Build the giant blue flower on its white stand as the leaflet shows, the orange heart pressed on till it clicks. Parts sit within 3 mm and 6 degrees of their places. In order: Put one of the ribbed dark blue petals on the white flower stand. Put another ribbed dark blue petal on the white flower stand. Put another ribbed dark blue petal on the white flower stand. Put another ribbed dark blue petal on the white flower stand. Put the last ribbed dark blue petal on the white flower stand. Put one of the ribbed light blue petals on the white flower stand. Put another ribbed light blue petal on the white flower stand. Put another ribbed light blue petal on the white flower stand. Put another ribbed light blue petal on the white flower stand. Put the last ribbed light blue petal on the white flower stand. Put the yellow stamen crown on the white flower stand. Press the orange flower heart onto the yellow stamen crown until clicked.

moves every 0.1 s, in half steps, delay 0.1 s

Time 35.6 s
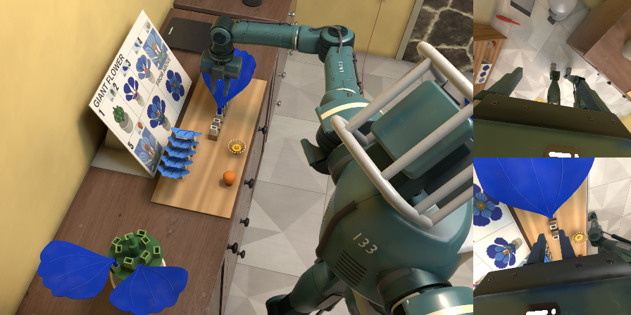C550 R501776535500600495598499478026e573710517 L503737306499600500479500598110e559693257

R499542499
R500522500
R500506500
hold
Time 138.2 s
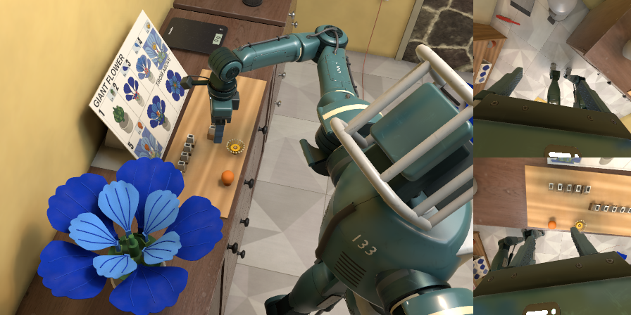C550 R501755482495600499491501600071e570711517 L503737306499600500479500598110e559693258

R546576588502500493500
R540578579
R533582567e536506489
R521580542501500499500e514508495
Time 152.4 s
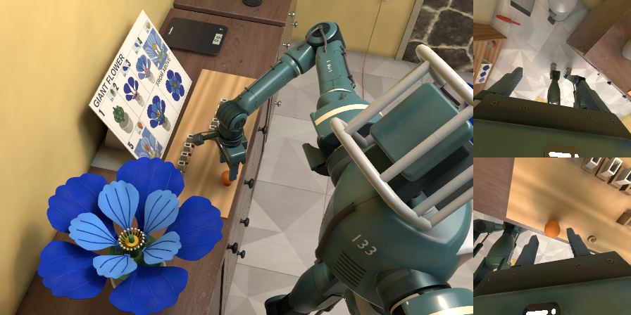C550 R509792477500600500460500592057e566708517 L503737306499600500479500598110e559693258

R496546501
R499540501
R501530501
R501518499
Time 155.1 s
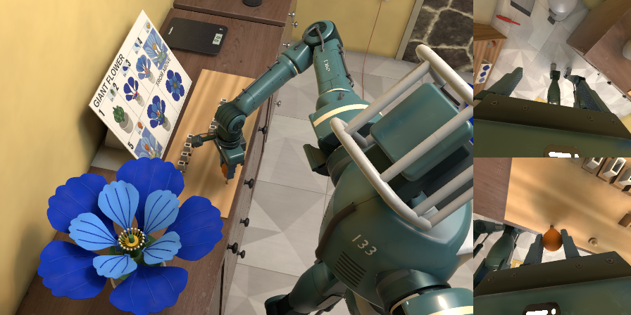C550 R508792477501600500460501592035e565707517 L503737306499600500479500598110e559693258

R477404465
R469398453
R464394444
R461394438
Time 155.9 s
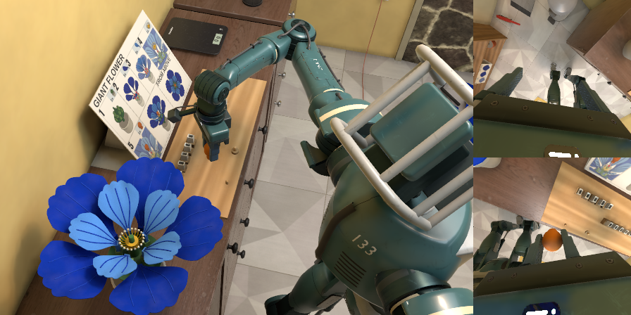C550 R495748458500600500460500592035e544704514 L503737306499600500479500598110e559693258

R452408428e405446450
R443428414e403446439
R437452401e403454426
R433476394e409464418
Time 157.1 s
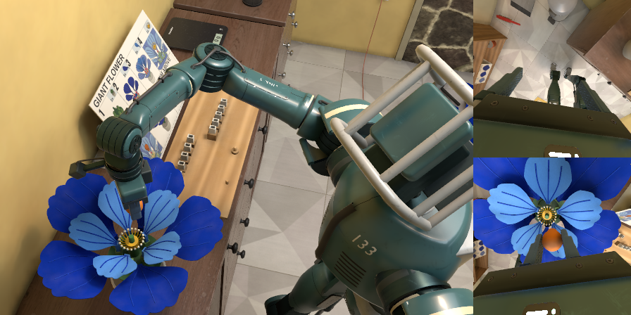C550 R457728400501600501461500592035e494687464 L503737306499600500479500598110e559693258

R493542495e497512500
R500526500
hold
R500500500
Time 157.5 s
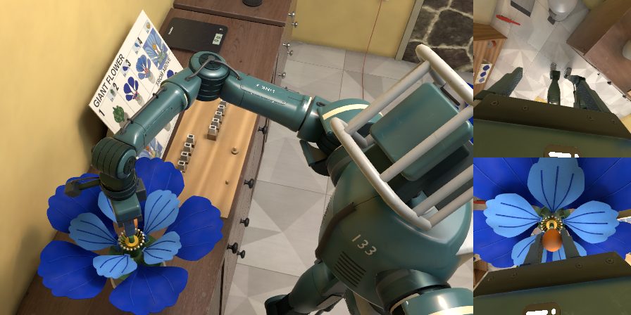C550 R455737398500600500461500592035e493690462 L503737306499600500479500598110e559693258

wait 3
R500502500
R499508499
R499512499
R500512500501500499500
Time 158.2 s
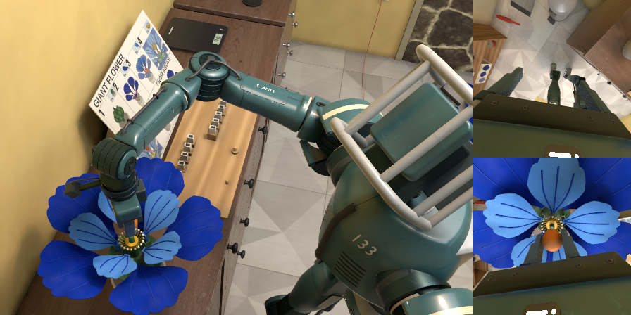C550 R455737397500600500461500592035e493690462 L503737306499600500479500598110e559693258

R500512500
R499512499
R500510497
R500510500
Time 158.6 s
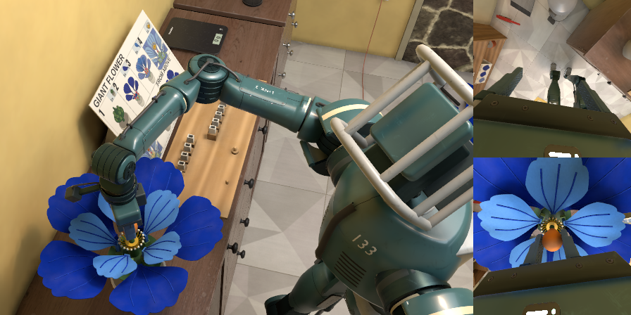C550 R455740397501600501461500592035e492691461 L503737306499600500479500598110e559693258

R500512500
R500512500
R500510500
R500510500
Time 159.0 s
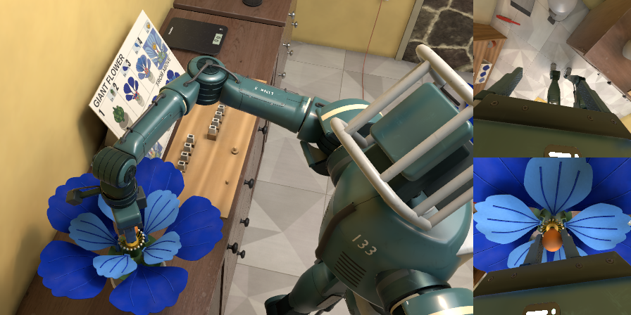C550 R455742397501600501461500592035e492692462 L503737306499600500479500598110e559693258

R500512500
R500512500
R500510500
R500510500
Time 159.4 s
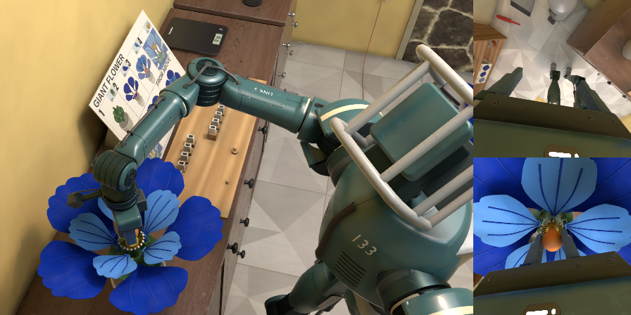C550 R455745397501600501461500592035e492694462 L503737306499600500479500598110e559693258

R500510500
R500508500
hold
hold
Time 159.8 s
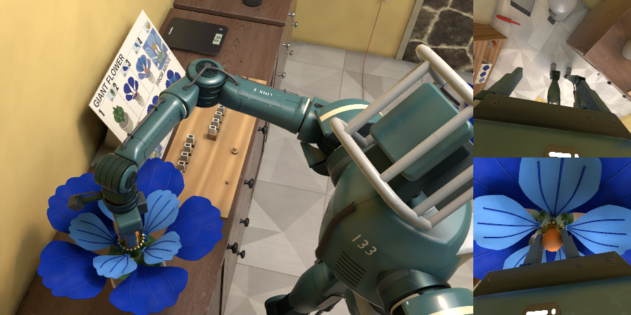C550 R455747397501600501461500592035e492695462 L503737306499600500479500598110e559693258

hold
R500504500
R500508500
R500510500
R500512500
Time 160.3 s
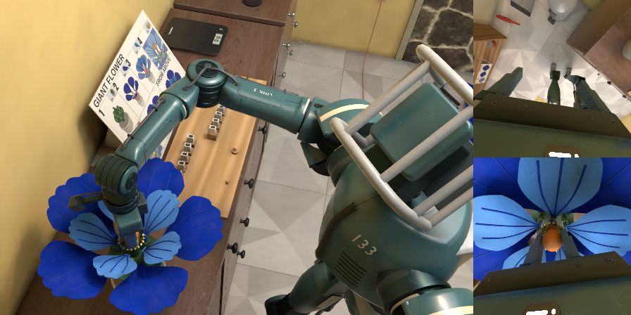C550 R455747397501600501461500592035e492695462 L503737306499600500479500598110e559693258

R500516500
R500520500
R500524500
R500526500
hold
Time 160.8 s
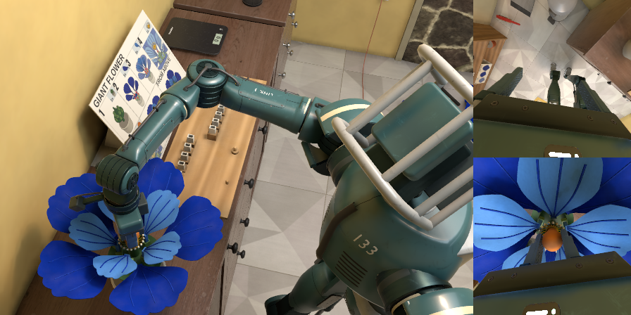C550 R455748397500600501461499592035e492695462 L503736306499600500479500598110e559693258

hold
R499516499
R500508500
R500504500
R499498499
hold
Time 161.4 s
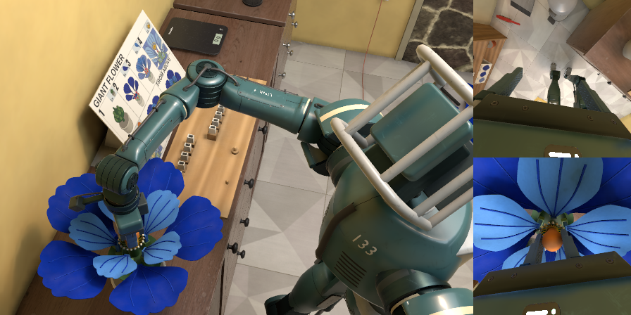C550 R455748397500600501461499592035e492695462 L503737306499600500479500598110e559693258

R499496499
hold
hold
R500498500
R500500500500500500514
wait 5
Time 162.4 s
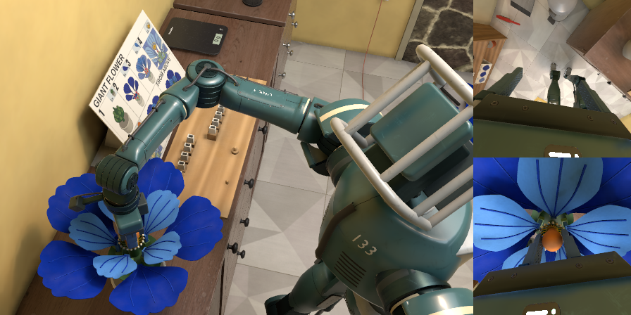C550 R455748397500600501461499592042e492695462 L503737306499600500479500598110e559693258

R500498500
R500484500
R500466500e502478496
R501450499
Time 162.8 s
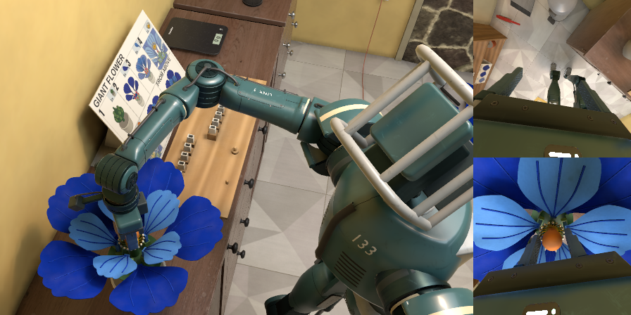C550 R455746397500600501461499592049e492695462 L503737306499600500479500598110e559693258

R500436500
R500424500
R503416500
R511412498
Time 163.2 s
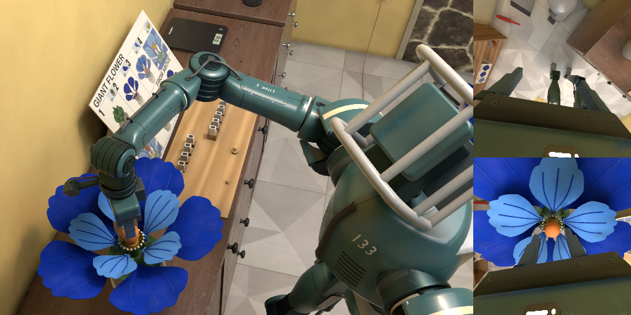C550 R455733397500600501461499592049e493688461 L503737306499600500479500598110e559693258

R523416499e512454492
R543426497e515456502
R563438495e521452511
R577458493e522460518
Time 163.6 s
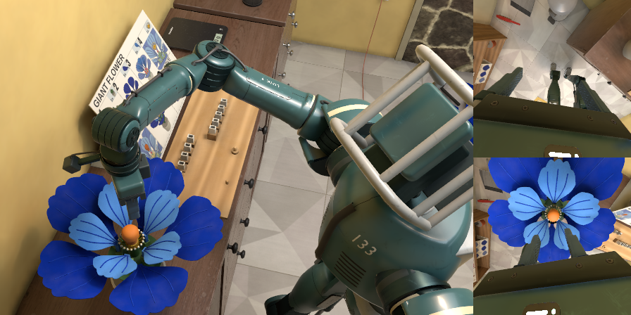C550 R460715397500600501461499592049e495679460 L503737306499600500479500598110e559693258

R583474494e520472520
R575484495500500497500e515484516
R564488497
R550490496
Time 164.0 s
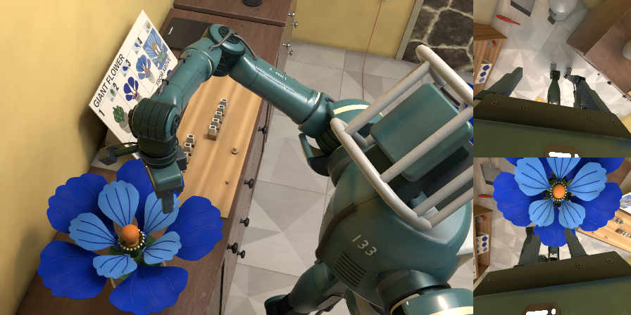C550 R477708395500600501461499592049e499673464 L503737306499600500479500598110e559693258

R537492497
R520496498
hold
hold
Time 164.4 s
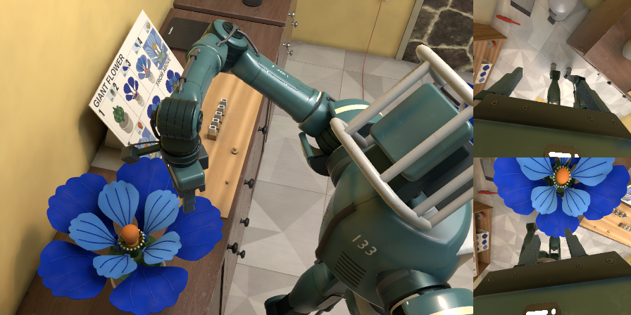C550 R485706395500600501461499592049e501671465 L503737306499600500479500598110e559693258

hold
hold
hold
hold
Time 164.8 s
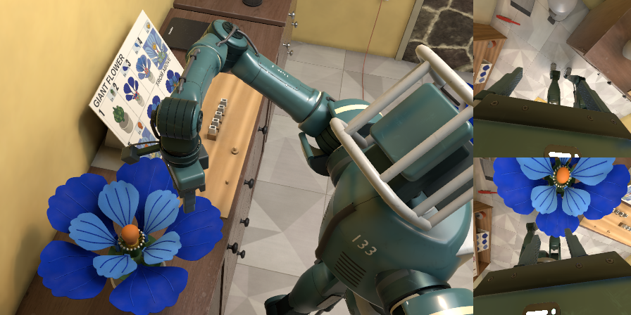C550 R485706395501600501461499592049e501671465 L503737306499600500479500598110e559693258

hold
hold
hold
hold
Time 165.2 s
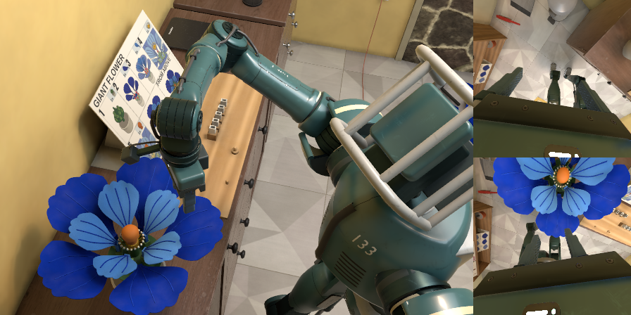C550 R485706395501600501461499592049e501671465 L503737306499600500479500598110e559693258

hold
hold
hold
hold
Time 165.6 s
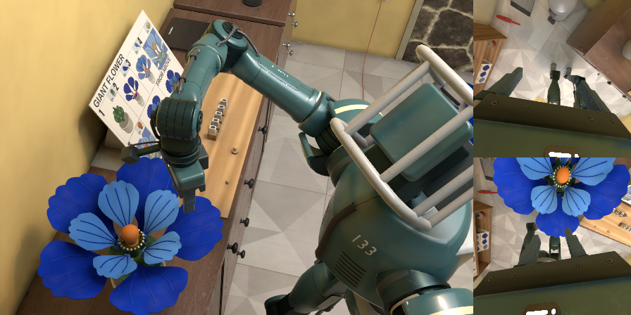C550 R485706395501600501461499592049e501671465 L503737306499600500479500598110e559693258

done
